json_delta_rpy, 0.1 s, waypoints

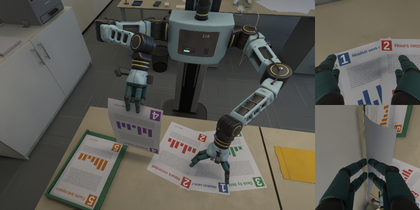R 599 -202 320, 68 -4 -74, -73 5 -68, 0, tips 19 -6 133, 19 9 133, -19 9 133, -19 -5 133. L 676 120 63, 49 -15 -86, -26 -97 1, 112, tips 19 74 126, 19 -74 126, -19 -74 126, -19 75 126. Base. Camera 954 -35 790, -62 -14 -77, -20 98 -2

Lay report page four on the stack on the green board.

{"right": {"position": {"x": 42.7, "y": -91.1, "z": -8.2}, "rotation": {"roll": -0.2, "pitch": -0.4, "yaw": -0.2}, "thumb": {"thumb_x": 0.0, "thumb_y": 6.7, "thumb_z": -3.1}, "index": {"index_x": 0.0, "index_y": -9.2, "index_z": -4.0}, "middle": {"middle_x": 0.0, "middle_y": -9.4, "middle_z": -3.4}, "ring": {"ring_x": 0.0, "ring_y": 9.7, "ring_z": -4.8}}, "left": {"position": {"x": -0.1, "y": 0.3, "z": 0.1}, "thumb": {"thumb_x": 0.0, "thumb_y": 0.3, "thumb_z": 0.3}, "index": {"index_x": 0.0, "index_y": -0.3, "index_z": -0.5}, "middle": {"middle_x": 0.0, "middle_y": 0.6, "middle_z": -0.3}, "ring": {"ring_x": 0.0, "ring_y": 0.1, "ring_z": -0.3}}, "base": {"forward": 0.0, "left": -0.3, "turn_left": 0.0}}
